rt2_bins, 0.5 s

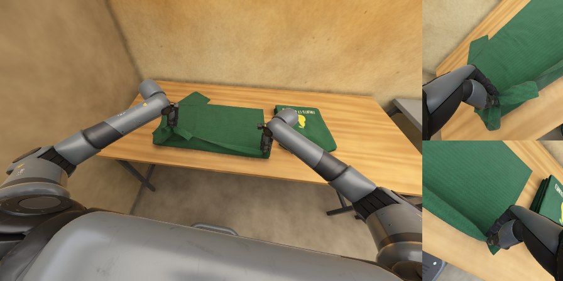R 547 -192 66, -48 0 -88, 88 0 -48, 0, tips 14 38 124, 24 51 125, 6 52 126, -13 48 121. L 563 276 154, -28 1 -96, -96 3 28, 0, tips 14 -38 124, 24 -51 125, 6 -53 125, -13 -48 121. Base. Head 9 54. Camera 122 12 681, 58 10 -81, 16 -99 0

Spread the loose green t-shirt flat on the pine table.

0 138 128 125 127 147 129 255 128 128 128 128 128 128 128 128 128 128 128 128 156 128 118 129 134 119 255 128 128 128 128 128 128 128 128 128 128 128 128 128 128 128 128 128
